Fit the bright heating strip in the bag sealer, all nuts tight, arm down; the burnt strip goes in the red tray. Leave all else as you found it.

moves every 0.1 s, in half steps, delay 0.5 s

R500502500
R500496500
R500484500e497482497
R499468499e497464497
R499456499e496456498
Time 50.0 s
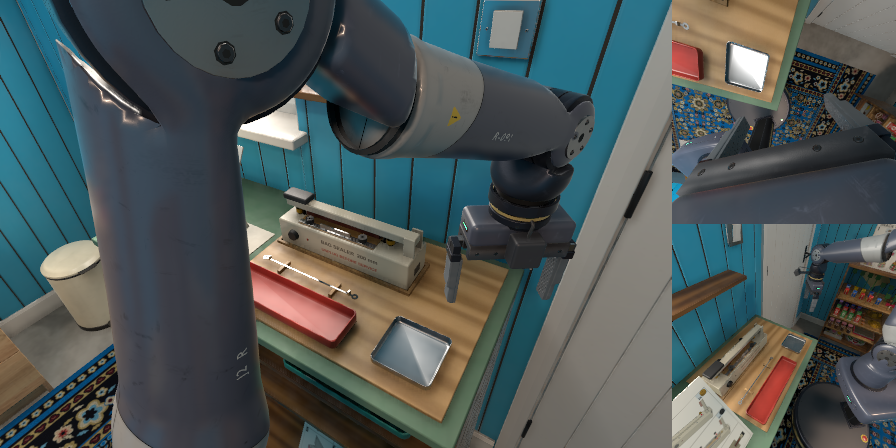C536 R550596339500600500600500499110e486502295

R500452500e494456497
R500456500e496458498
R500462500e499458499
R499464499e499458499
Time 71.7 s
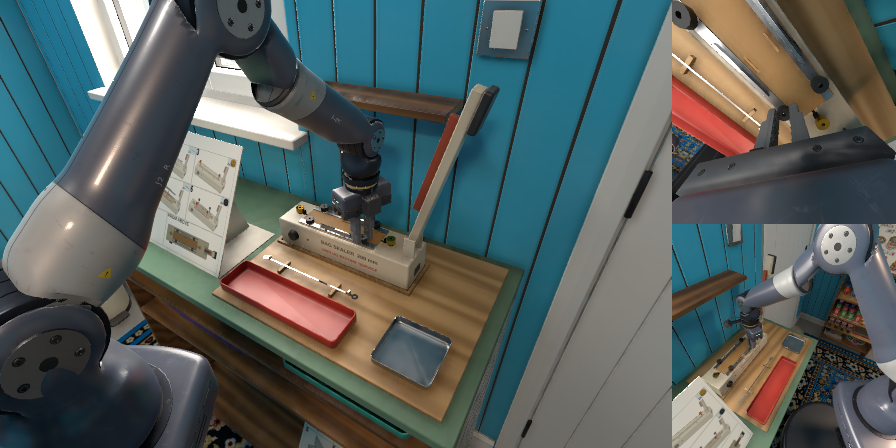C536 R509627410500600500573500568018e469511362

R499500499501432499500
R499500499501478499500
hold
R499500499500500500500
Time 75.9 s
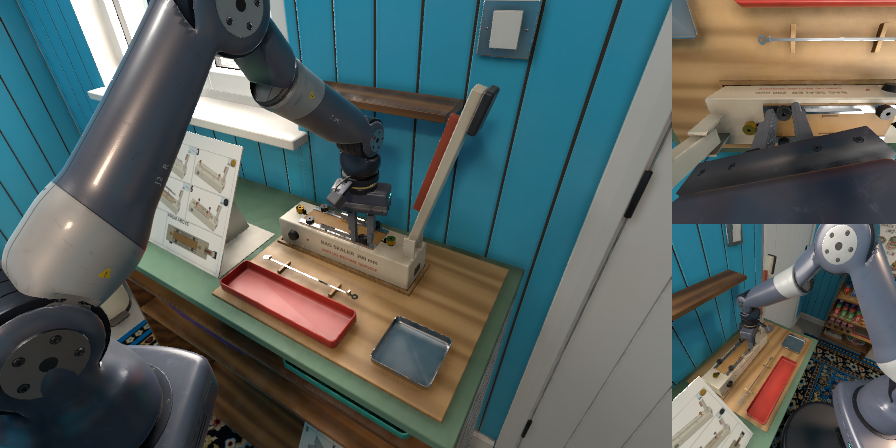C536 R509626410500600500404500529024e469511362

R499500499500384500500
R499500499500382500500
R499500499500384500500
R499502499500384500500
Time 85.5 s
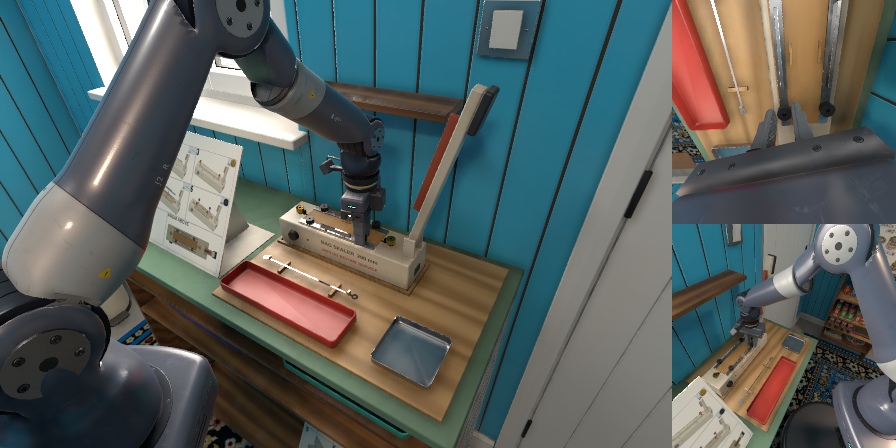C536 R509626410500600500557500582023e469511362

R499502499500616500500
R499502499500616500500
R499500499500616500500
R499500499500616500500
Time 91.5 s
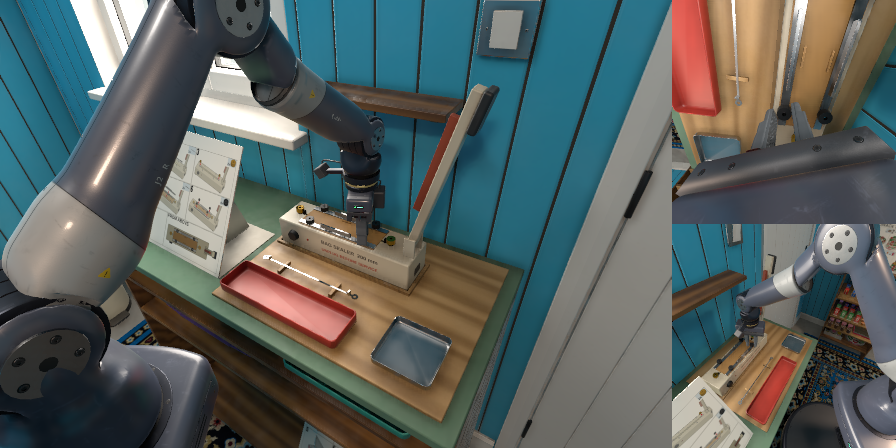C536 R509626410500600500538500593023e469511362

R499500499500618500500
R500502500500616500500
R500502500501618499500
R500502497501616499500
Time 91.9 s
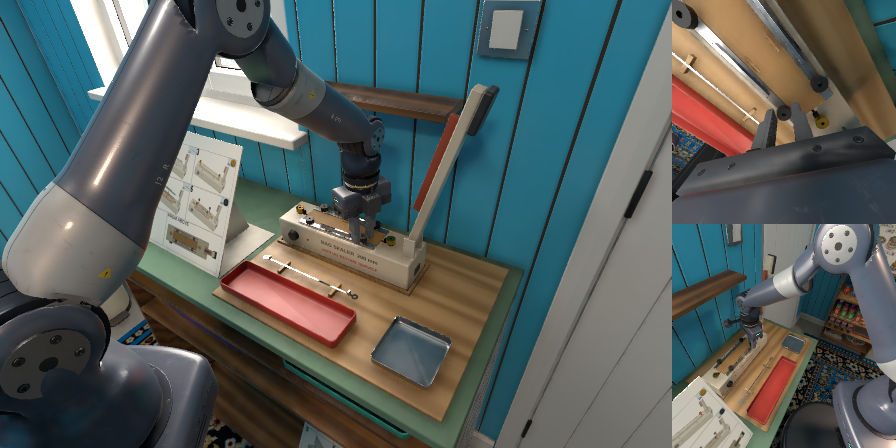C536 R509626410500600500595500530023e469511362

R500500497501616501500
R499500499501616501500
R499502499500616500500
R499502499500616500500
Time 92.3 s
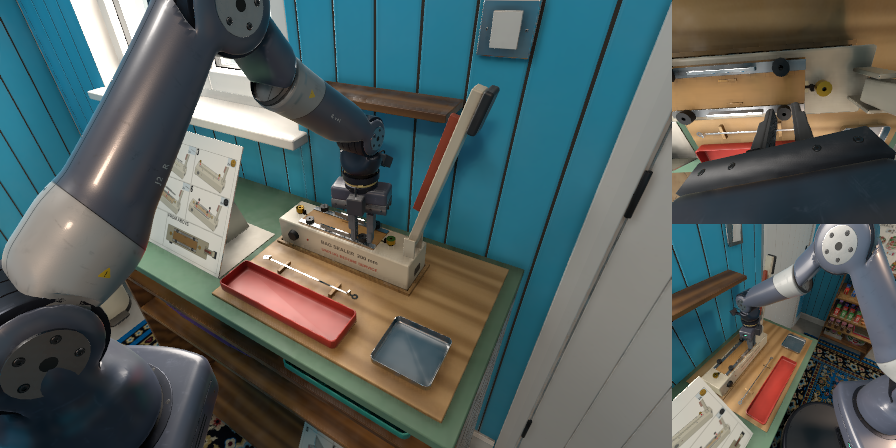C536 R509626410500600500583500444023e469511362

R499500499500616500500
R499500499500616500500
R500500500500618500500
R500502500500616500500
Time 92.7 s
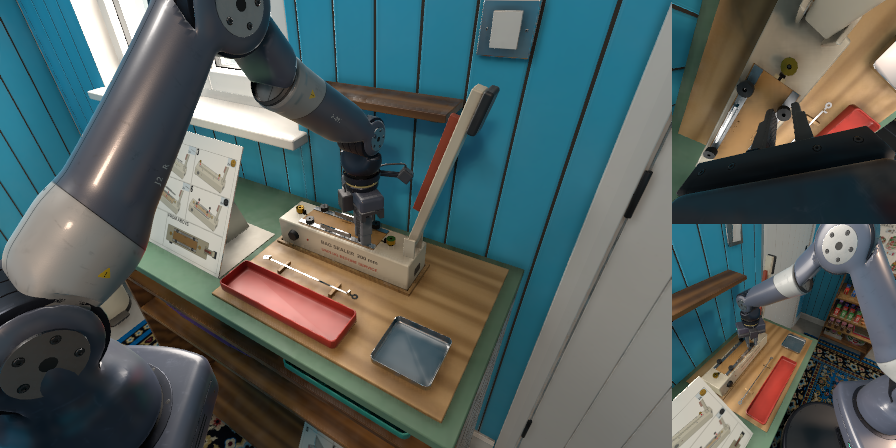C536 R509626410500600500509500400023e469511362

R499502499500614500500
R499502499501616499500
R500500497501610499500
R500500497500566500500
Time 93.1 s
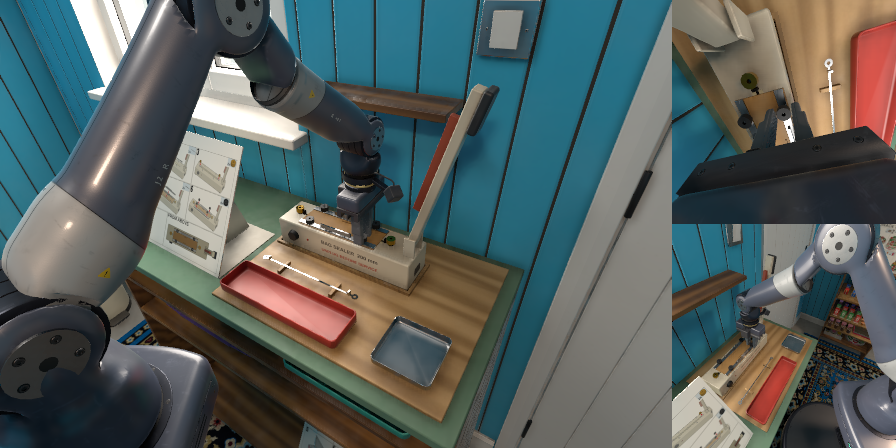C536 R509626410500600500428500431023e469511362

R499502499500524500500
hold
hold
R500500497500480500492
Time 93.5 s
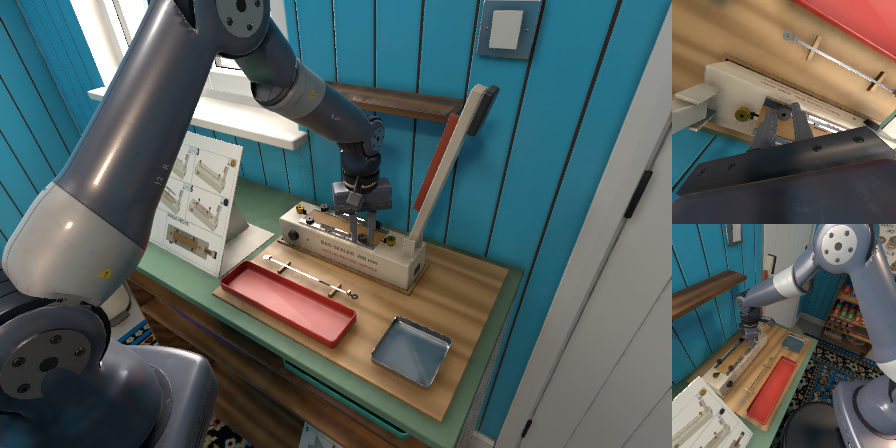C536 R509626410500600500401500511023e469511362

R500500497500458500500
R500500500500430500500
R500500500500404500500
R500500500500392500500
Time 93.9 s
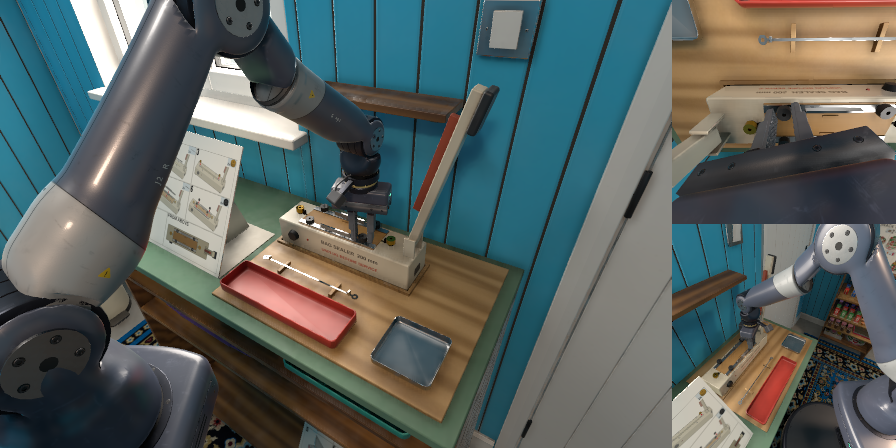C536 R509626410500600500405500531023e469511362

R499500499500388500500
R499500499500390500500
R499500499500390500500
R499500499500390500500
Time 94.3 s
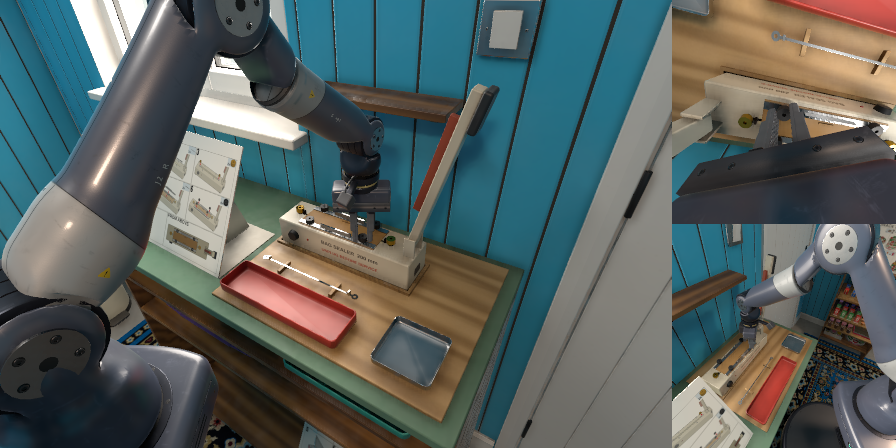C536 R509626410500600500400500491019e469511362

R499500499500388500500
R499500499500390500500
R499500499500390500500
R499500499500388500500
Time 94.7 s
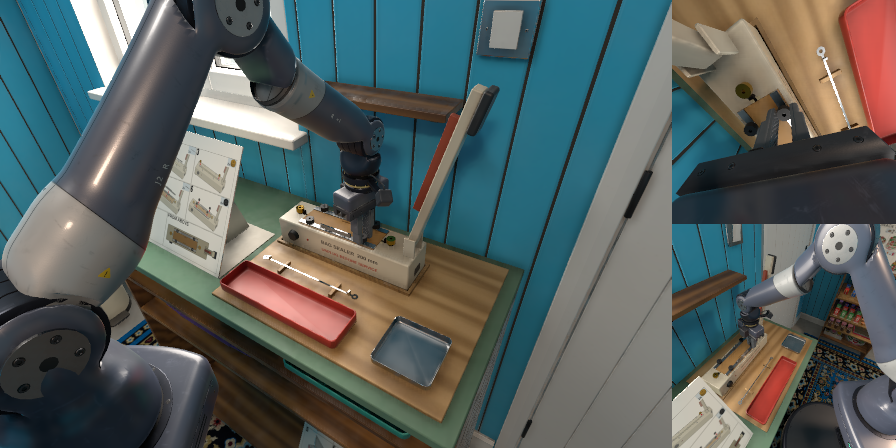C536 R509626410500600500441500419019e469511362

R499500499499390499500
R499500499499390499500
R499500499500388500500
R500500497500388500500
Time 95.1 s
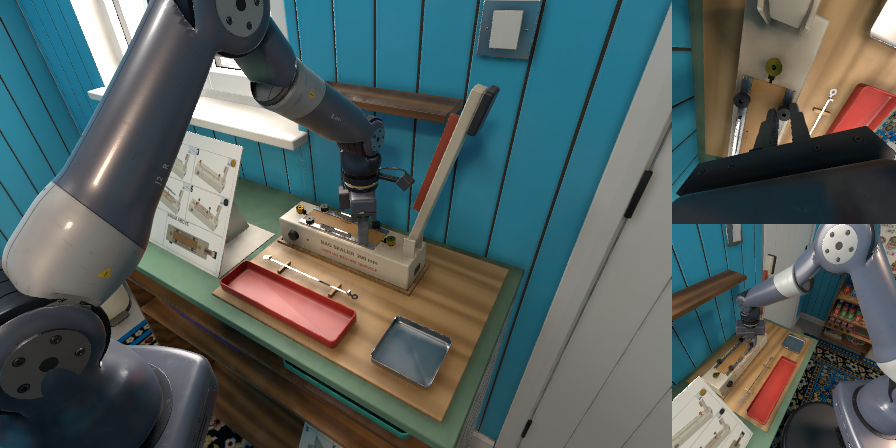C536 R509626410500600500522500402019e469511362

R500502497500390500500
R500502497500390500500
R500502497500390500500
R499502499499390499500
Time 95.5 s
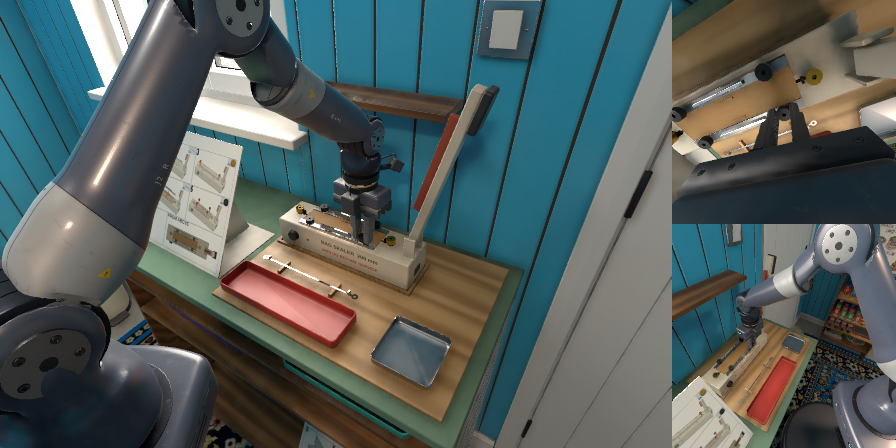C536 R509626410500600500588500452019e469511362

R499500499500390497500
R499500499500388500500
R500502497500390500500
R501502499500390500500
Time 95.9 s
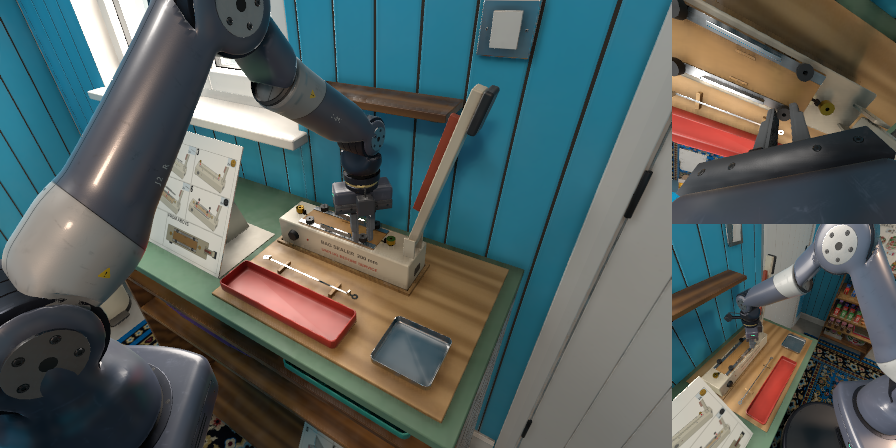C536 R509626410499600500594500534019e469511362

R499500499500390500500
R499498499500390500500
R500494500500396500500
R500496500500436500500
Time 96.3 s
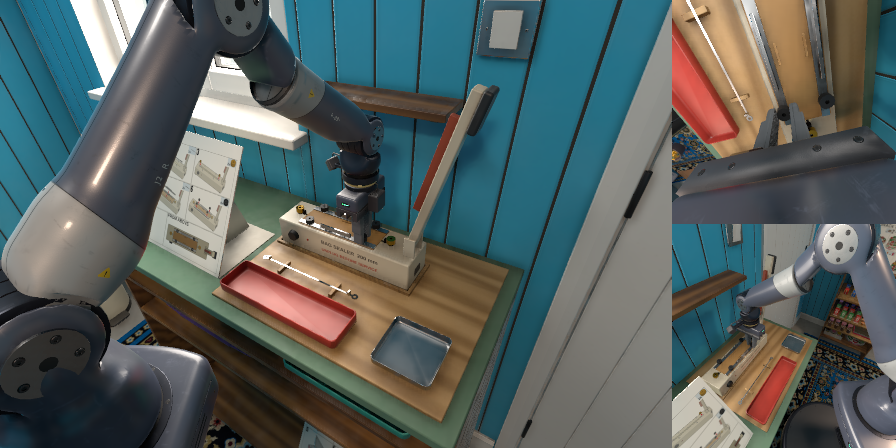C536 R509626410500600500537500593019e469511362

R499500499501478499500
hold
R500500497500500500500
hold
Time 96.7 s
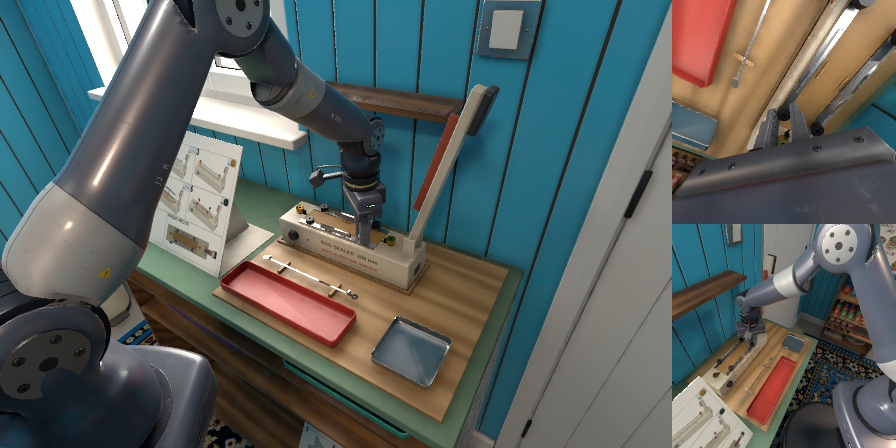C536 R509625410500600499456500590019e468510362

hold
R500492500
R497484497500502500500
R489484485500514500500
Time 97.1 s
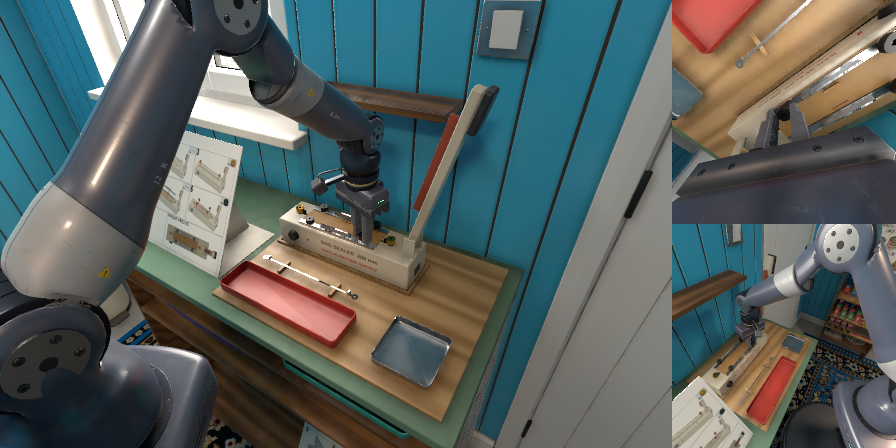C536 R509625410500600500440500580019e468510362

R480490470500532500500
R471502451500554500500
R465514437500570500500
R477522431500578500500
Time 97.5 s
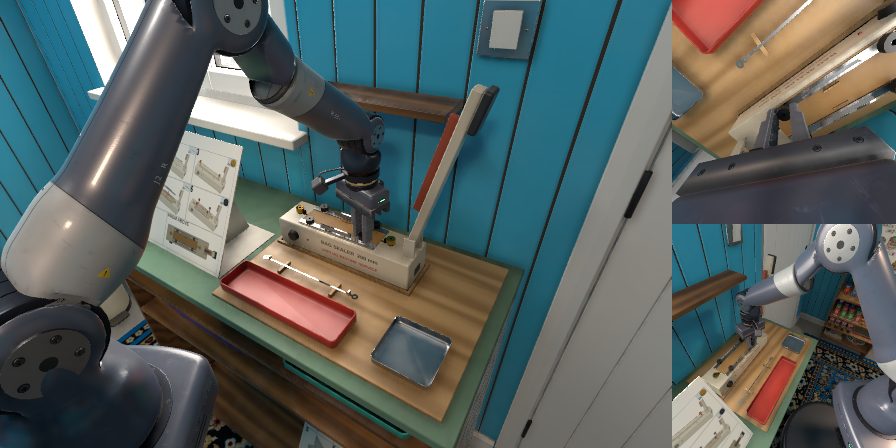C536 R509624410500600500440500580019e468509361

R495524431500582500500
R514526430500592500500
R526526429500598500500
R538524432500602500500
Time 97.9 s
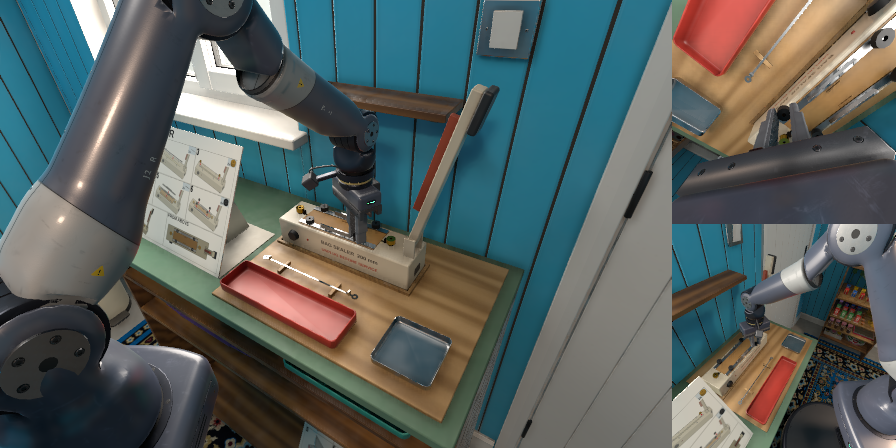C536 R504623402500600500468500595019e465503356

R542524434500604500500
R545524436500602500500
R549524435500604500500
R552524435500604500500
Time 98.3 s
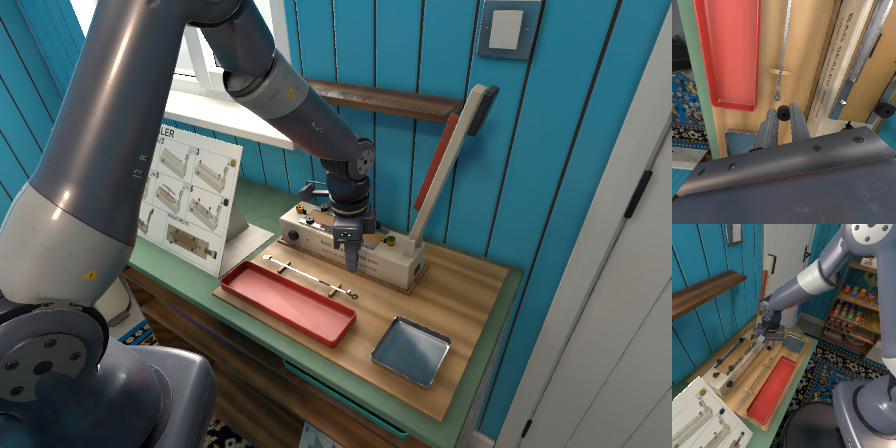C536 R505628387500600500534500594019e469502351

R552524435497602500500
R552526432497596500500
R549524435500584500500
R541520448501564499500
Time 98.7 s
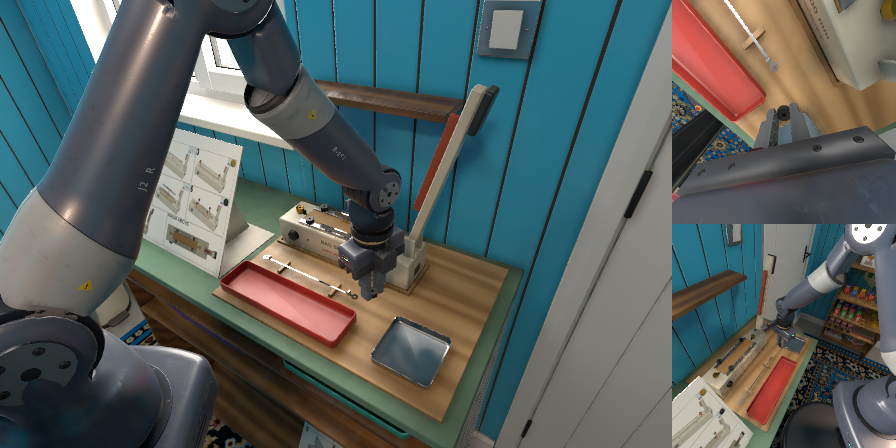C536 R514633372500600500591500542019e477505344

R528514463499542499500
R513508482499520499500
R503504494
hold
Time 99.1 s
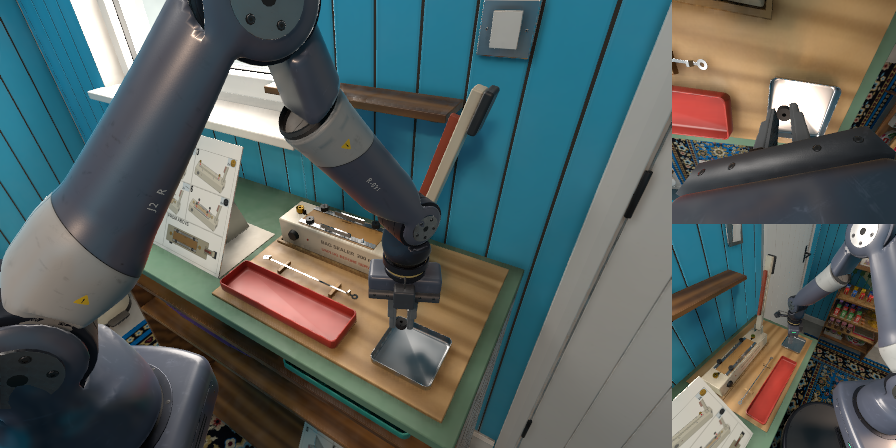C536 R526638357499600500595501469019e486509337

R497500500500500500500
R499502501
R500512500
R501522499
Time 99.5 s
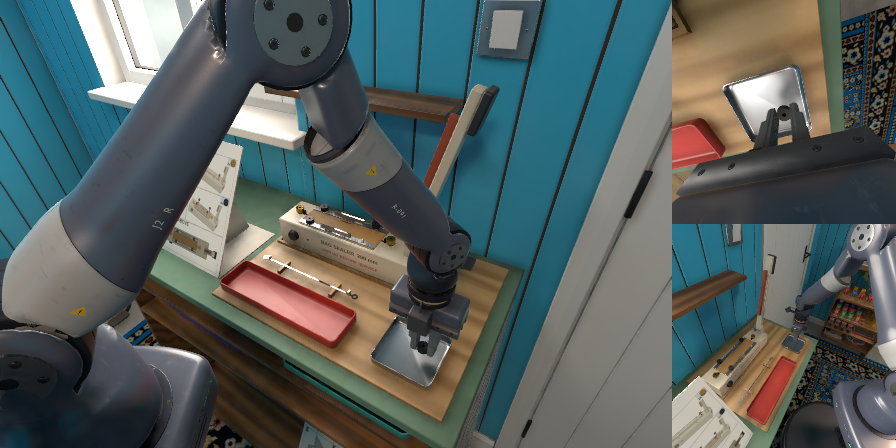C536 R531640351500600500583500444019e489511334

R501524499
R500520500
R499512501
hold
hold
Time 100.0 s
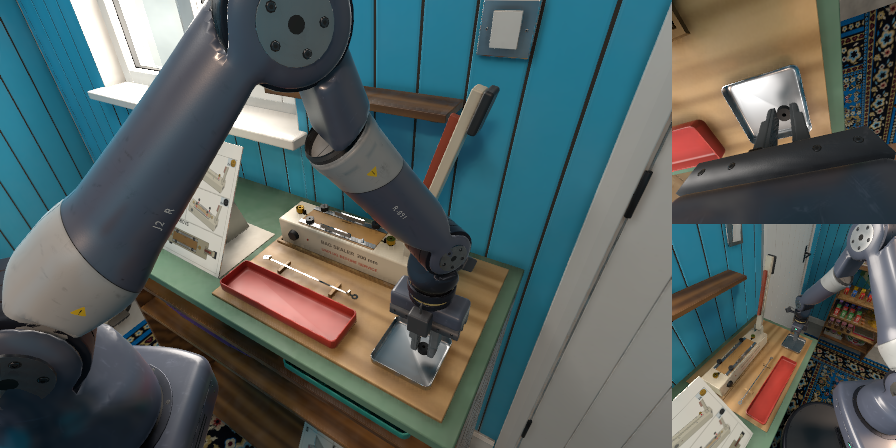C536 R531642350500600500583500444019e490513335

R500502500500500500510
hold
hold
hold
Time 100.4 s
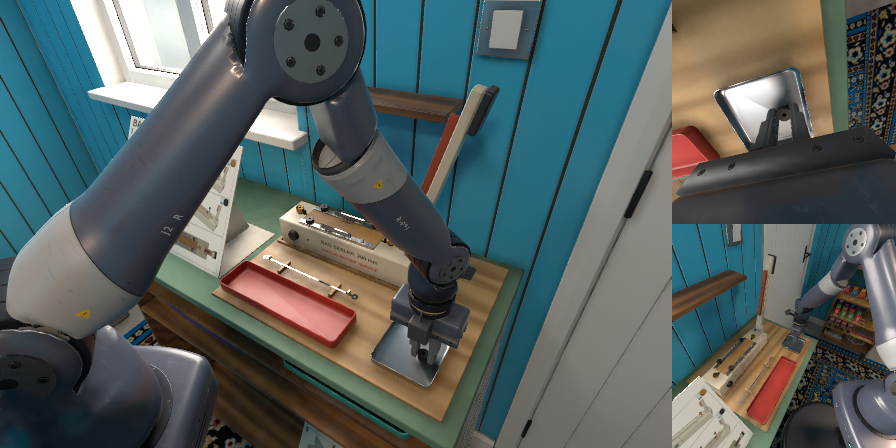C536 R532645351500600500583500444019e492514335

R497498500
R497486500
R497474503500504500500
R494470517500514500500
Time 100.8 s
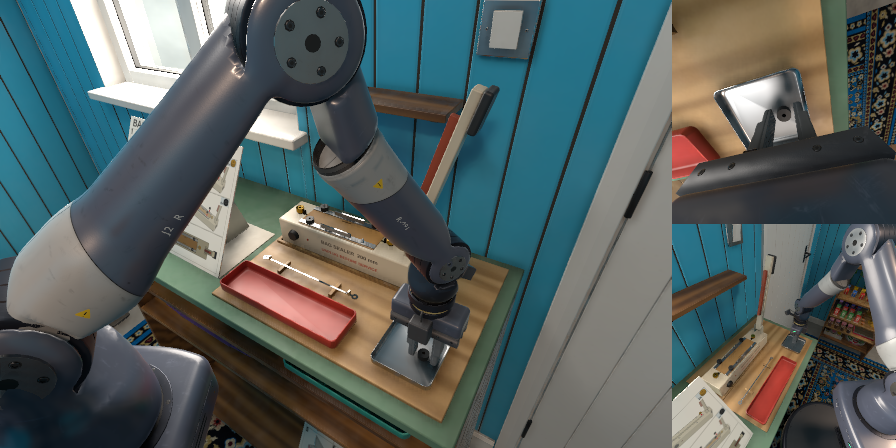C536 R532645351500600500583500444029e492514335

R487468536500526500500
R479468563500546500500
R472466584500564500500
R468468595500578500500
R467468599501586499500
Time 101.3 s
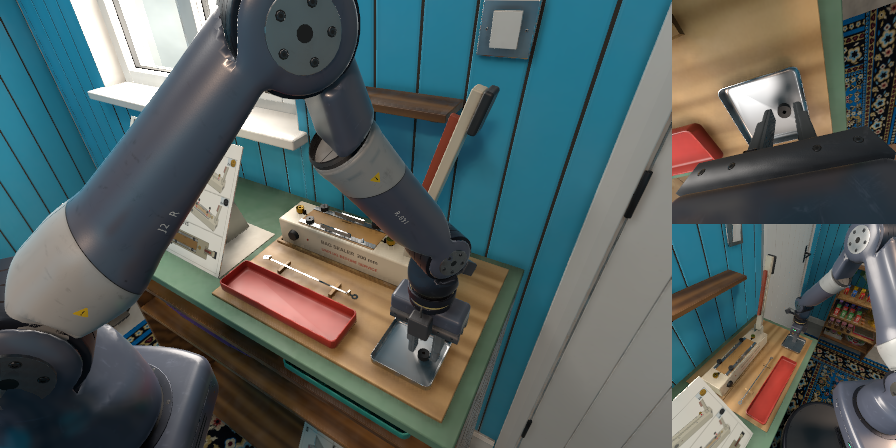C536 R531641351500600500582500442029e489511335

R468468601501592499500
R470470602501596501500
R474472601501596501500
R477470601501594501500
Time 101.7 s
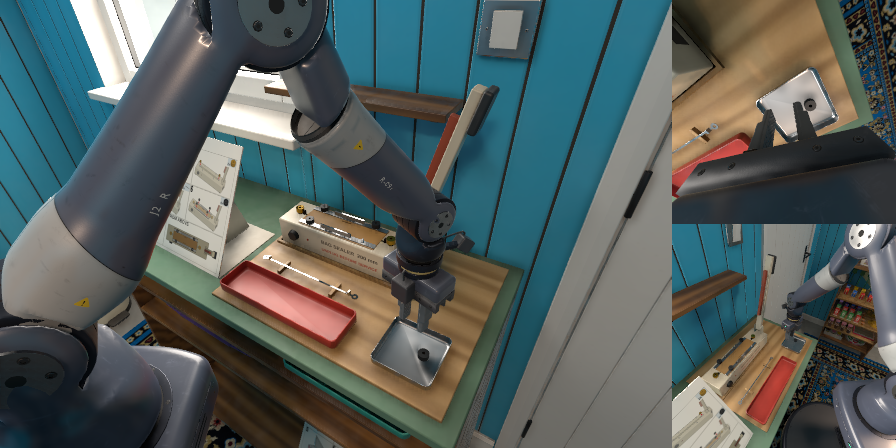C536 R527633366500600499553500415029e481507343

R484468603503590500500
R491472602501584499500
R496484589500568500500
R499494575501554501500
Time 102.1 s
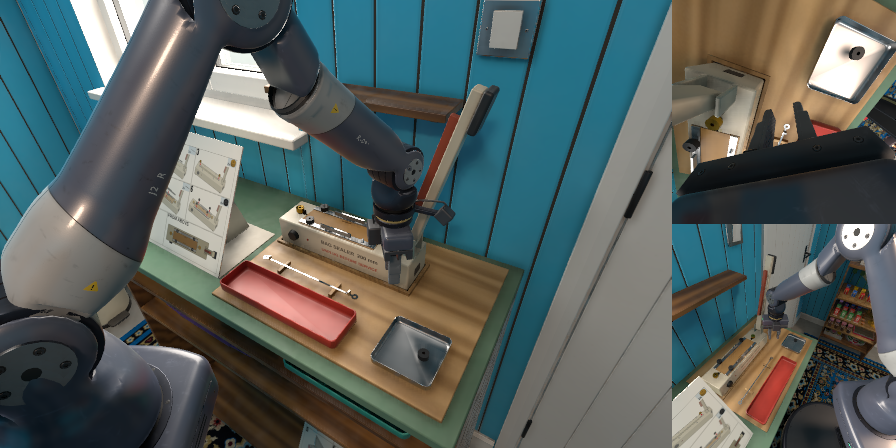C536 R520626389500600499485499401029e474507353

R501514551501540501500
R500532530501528499500
R501536513501516499500
R501502501500502500500
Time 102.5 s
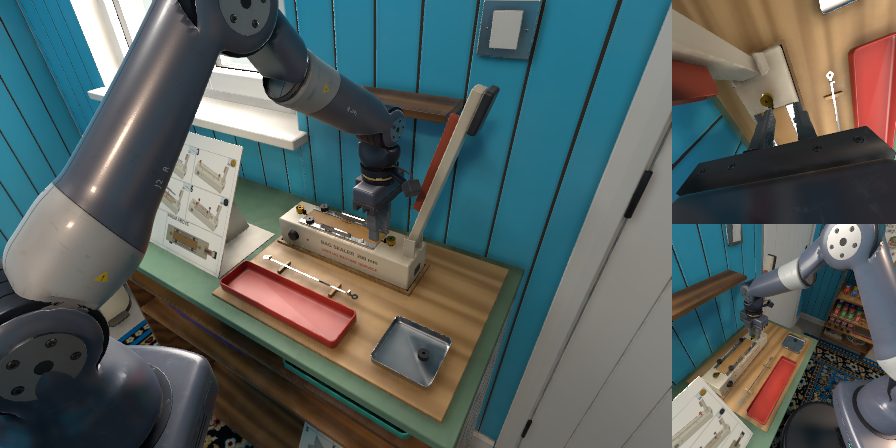C536 R517620412500600499428500430029e471512362

R500504500500502500500
R501502501
R500502500
hold
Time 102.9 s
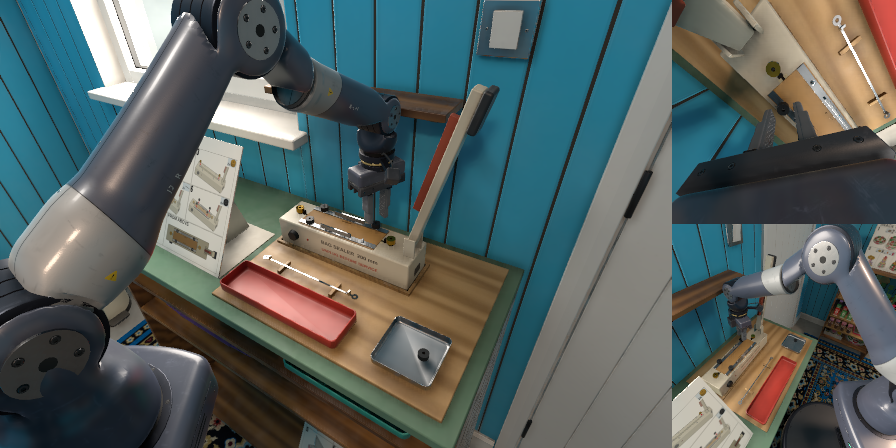C536 R517621420499600499414499448029e471517366

R500504503501502499500
R500512506507508496500
R500522508509512495500
R500528506506510497500
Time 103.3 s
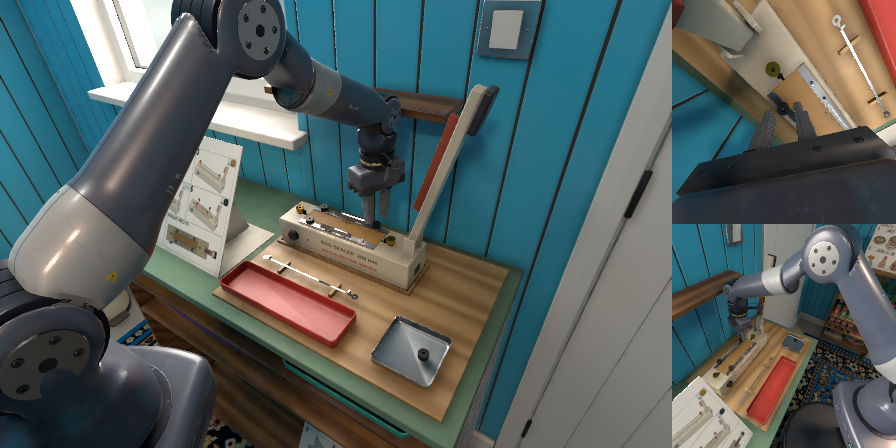C536 R517621420499600499414499449029e472517366

R499528501
hold
R500504497
hold
hold
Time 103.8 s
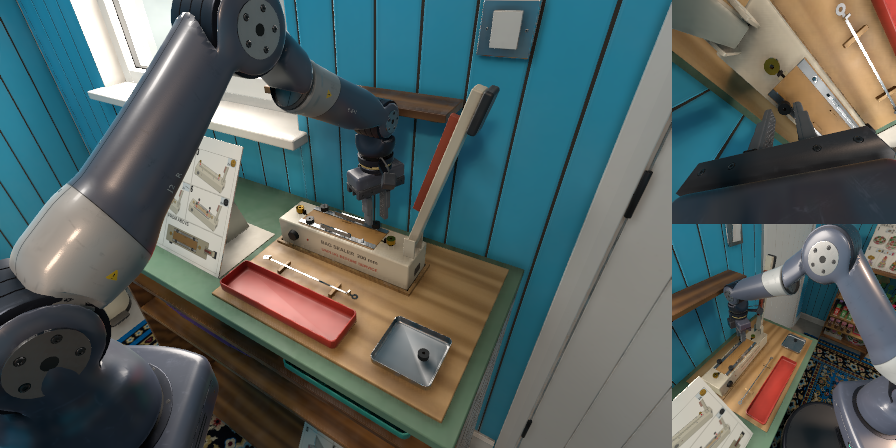C536 R517624422502600504411504455029e472518367

R497500497500500497495
R497500494
hold
hold
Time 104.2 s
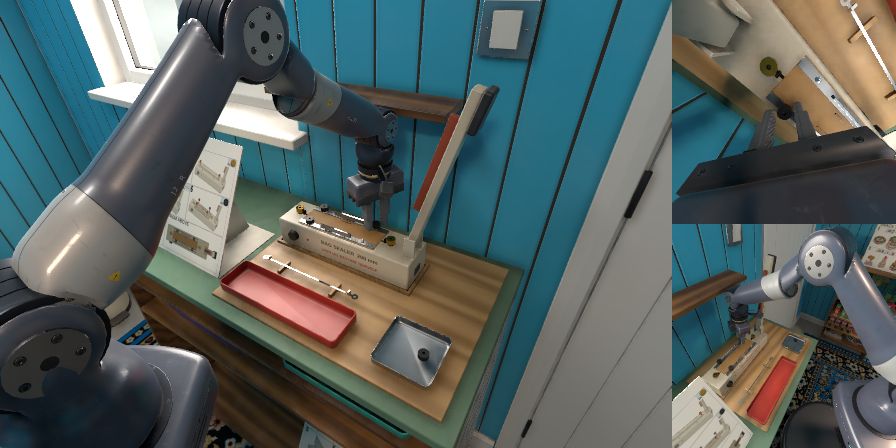C536 R517627422502600504411504455029e472519367

R499500499
hold
hold
hold
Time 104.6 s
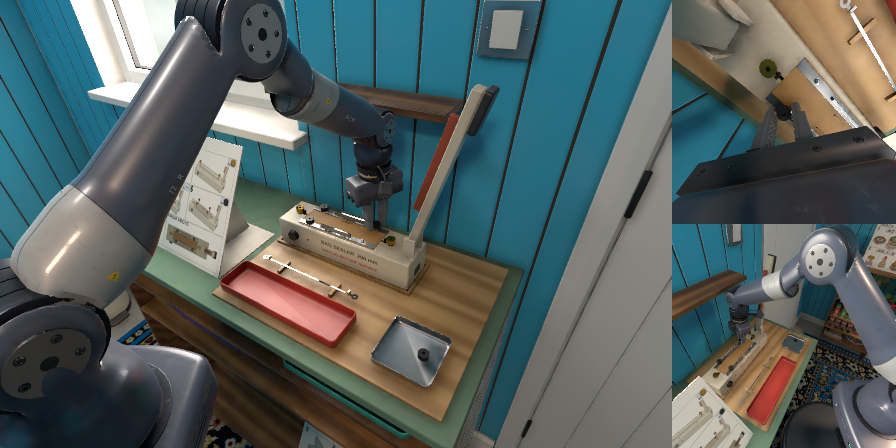C536 R517627422503600504411505455024e472518367

R499502499500482500488
R500502500499460499500
R501500499497430497500
R499500499497406497500
R499500499497396497500
R499500499499392496493
R499500499497390494504
